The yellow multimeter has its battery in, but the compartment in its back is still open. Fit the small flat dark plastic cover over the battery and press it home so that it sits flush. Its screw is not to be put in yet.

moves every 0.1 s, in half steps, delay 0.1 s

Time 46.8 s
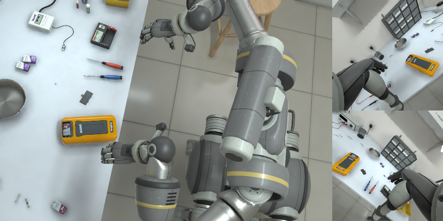C570 R537820417500600500402500518081t513490603i518589604m503590605r489590602l476588586e594812476 L510824327500600500598500482080t513510603i518411604m503410605r489410602l476412586e536808248

hold
R498508500e496508501 L498508500e495516503
R496524501500500498500e486528501 L496526501500500498500e482546510
R490544502499500496500e470554502 L494544501499500496500e467574517
R480576504498500490500e464572503 L492556502499500496500e461588518
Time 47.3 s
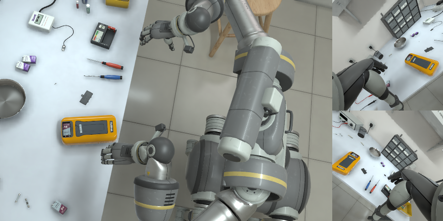C570 R536823417501600500402501518081t513490603i518589604m503590605r489590602l476588586e593814476 L510828327501600500598499482080t513510603i518411604m503410605r489410602l476412586e534813249

R471608506496500482500e470580504 L496560501e461590518
R473608506496500480500e472576504 L500550500500500500500e463578518
R478594504498500482500e472570504 L496556501499500496500e466572515
R482586502499500484500e474564503 L486572503498500490500e471570510
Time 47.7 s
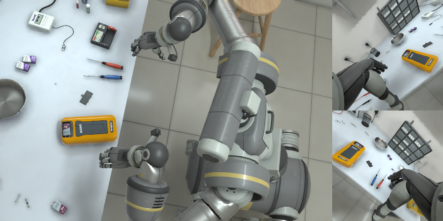C570 R531845419514599497403514518081t513490603i518589604m503590605r489590602l476588586e586831477 L509841327503600500598497482080t513510603i518411604m503410605r489410602l476412586e526832252

R484588501497500484500e478564503 L482586504497500484500e477572507
R488584502497500484500e480562504 L484584503497500484500e480572504
R490572502498500488500e480558504 L488572502498500488500e480566504
R494546501498500492500e478546504 L494548499498500492500e477550507
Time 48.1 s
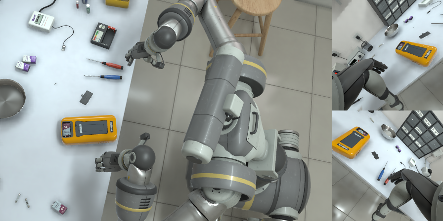C570 R528864419526597495405526517081t513490603i518589604m503590605r489590602l476588586e581845478 L506859328513599497598486482080t513510603i518411604m503410605r489410602l476412586e521848254

L498520500
L500502500
hold
hold
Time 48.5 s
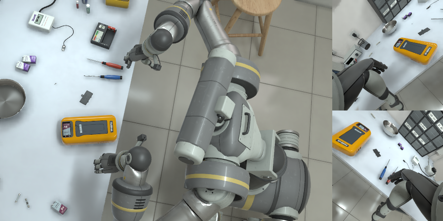C570 R528867419527596495405528517081t513490603i518589604m503590605r489590602l476588586e578851478 L506862328515599497597485483080t513510603i518411604m503410605r489410602l476412586e517854255

hold
R500502500
Li499500500m500508500r500503501
Li497500500m500529494r500520500l501510505
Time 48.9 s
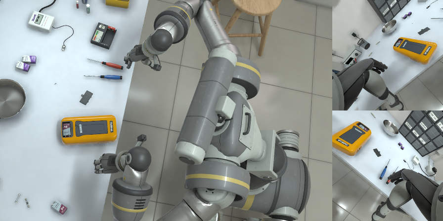C570 R528867419528596495406528517081t513490603i518589604m503590605r489590602l476588586e579851478 L506863328516599497597484483080t513510603i518411604m503411605r489410602l476412586e518854255

Li496500500m501546476r501549484l504536503
Li496500500m502541464r502550462l506553484
Lm502521468r501530458l504541461
Lm501506483r501509473l502517463
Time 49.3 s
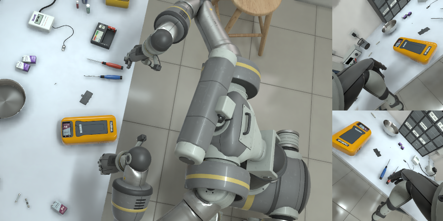C570 R528868419528596495406528517081t513490603i518589604m503590605r489590602l476588586e579851478 L506863328516599497597484483062t513510603i513411604m505461576r491464576l481461580e518854255

Lm500502494r501501491l500501481
Lm500501496l501500496
L497502507500504500500t500498501i500507502m500500497r500499496l500499498
L491504524500516502500t500494501i500510498e493492506
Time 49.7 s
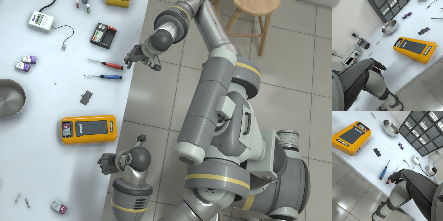C570 R528868419528596495406528517081t513490603i518589604m503590605r489590602l476588586e579851478 L506863328516599497597484482060t513511603i513411604m505464564r492467559l482468552e518854255

L483508546500532502500t500492500i500512493e486480509
L477512566503546504500t500490496i500505494e479478519
L472514579503554504500t500491494i500503494e474494534
L468516584503558504500i500502496
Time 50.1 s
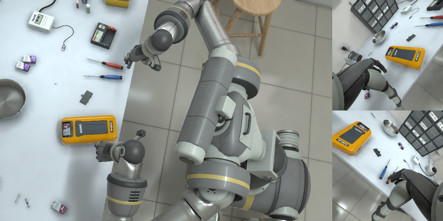C570 R528868419528596495406528517081t513490603i518589604m503590605r489590602l476588586e579851478 L502865339513599494589486457044t512500603i513424599m505463563r491466555l482467550e515851258

L466516585505560505500
L468518584505560505500t500502491
L468520584505560503500t499500494i500502500
L468520584507558503500t500497504i501507500m500500498r500500499l501500499
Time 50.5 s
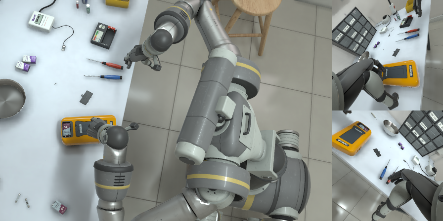C570 R528868419528596495406528517081t513490603i518589604m503590605r489590602l476588586e579851478 L495869358506599492562489422037t513495598i513427595m505463563r491466555l482467550e509854269

L468522582507558503500t500504502i500499500m500500499r500501500l501500500
L468524582507560503500t500500495i500498500r500500501
L468526582507560503500t500498497i500501500r500499500
L469530578506558501500t500492499i500508499m500500498r500500498l500500498
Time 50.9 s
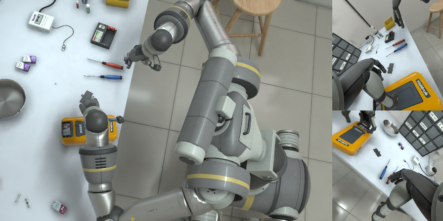C570 R528868419528596495406528517081t513490603i518589604m503590605r489590602l476588586e579851478 L488874376502600494522494403036t513495598i513428595m505463562r492466556l482467550e505857283

L471534577506558501500t500502500i500498501m500500499r500500499l500501500
L471540576506560501500t500502497i500495500m500500501r500500501
L473546567506556501500r500500501l500500501
L480548549504546501500
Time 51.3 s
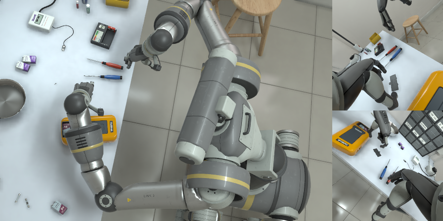C570 R528868419528596495406528517081t513490603i518589604m503590605r489590602l476588586e579851478 L481881393501600498478498403035t513494596i513428596m505463561r492466555l482468550e503859301

L488544531504536501500
L493532516502526502500
L497522507502516500500
L498510502502508500500
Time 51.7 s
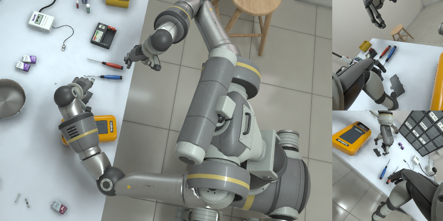C570 R528868419528596495406528517081t513490603i518589604m503590605r489590602l476588586e579851478 L479890399501600500454500411036t513494595i513427595m505463562r492466555l482467550e504860314

L500504500
hold
hold
L502510498e499498494
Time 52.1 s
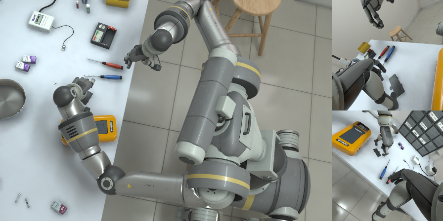C570 R528868419528596495406528517081t513490603i518589604m503590605r489590602l476588586e579851478 L479891399501600501452501412036t513494595i513427595m505463562r492466555l482467550e504861315

L503520495
L501524496
L500526498
L500520500498500500500
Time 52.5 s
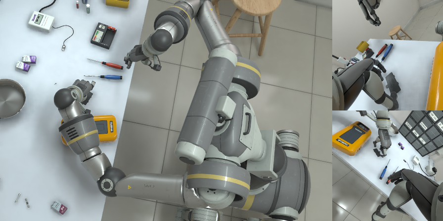C570 R528868419528596495406528517081t513490603i518589604m503590605r489590602l476588586e579851478 L479895398501600501453501412036t513494595i513427595m505463562r492466555l482467550e505862313

L502512500
R500500500 L500506500
hold
hold
L500504500t500499498i500502498
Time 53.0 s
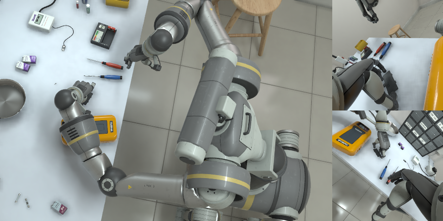C570 R528868419528596495406528517081t513490603i518589604m503590605r489590602l476588586e579851478 L479897398500600500453500412036t513494595i513427595m505463562r492466555l482467550e505863314

Lt500496496i500505496
L500506502i500505497
Lt500495498i500505498
L500502500t500499500i500501500
